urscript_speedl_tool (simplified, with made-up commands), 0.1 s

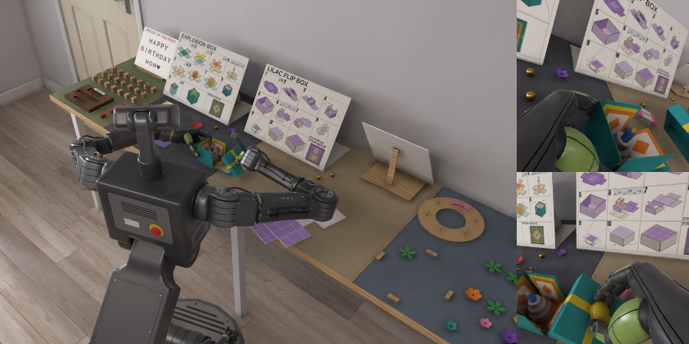R -79 1256 1620, -55 71 44, 63 1 78, 20, tips 15 30 124, 24 65 124, 6 66 125, -10 42 56, -22 42 51. L -218 1298 1747, 71 42 -56, -62 0 -79, 85, tips 15 3 125, 24 -98 126, 6 -97 126, -10 -41 65, -21 -40 58. Base. Camera 1340, 0 63 78, 100 1 0

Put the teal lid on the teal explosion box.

right: speedl(in_tool([0.000, 0.000, 0.000, 0.00, 0.00, 0.00]), a=5)
right: rq_move(239)
right: set_thumb([0.000, 0.000, 0.000])
right: set_index([0.000, 0.000, 0.000])
right: set_middle([0.000, 0.000, 0.000])
right: set_ring([0.000, 0.000, 0.000])
right: set_little([0.000, 0.000, 0.000])
left: speedl(in_tool([0.000, 0.000, 0.000, 0.00, 0.00, 0.00]), a=5)
left: rq_move(29)
left: set_thumb([0.000, 0.000, 0.000])
left: set_index([0.000, 0.000, 0.000])
left: set_middle([0.000, 0.000, 0.000])
left: set_ring([0.000, 0.000, 0.000])
left: set_little([0.000, 0.000, 0.000])
set_base([0.000, 0.000, 0.00])
